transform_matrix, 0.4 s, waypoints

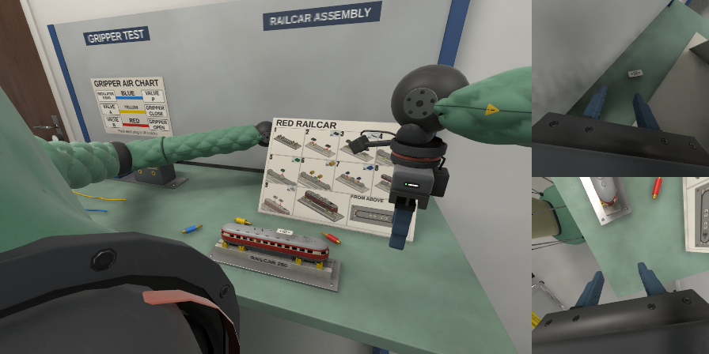R 506 -179 154, 0 0 -100, 99 13 0, 60. L 867 184 47, 45 -49 -75, -73 -68 0, 47. Base. Camera 101 -206 405, 74 55 -40, 59 -81 -3
right matrix: -0.129 0.992 0.000 0.506 0.992 0.129 0.001 -0.179 0.001 0.000 -1.000 0.154; gripper: 0.060
left matrix: 0.509 -0.732 0.452 0.867 -0.546 -0.681 -0.488 0.184 0.665 0.002 -0.747 0.047; gripper: 0.047
base: 0.000 0.000 0.000

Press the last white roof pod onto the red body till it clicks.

left matrix: 0.510 -0.730 0.455 0.889 -0.544 -0.683 -0.487 0.135 0.666 0.000 -0.746 0.029
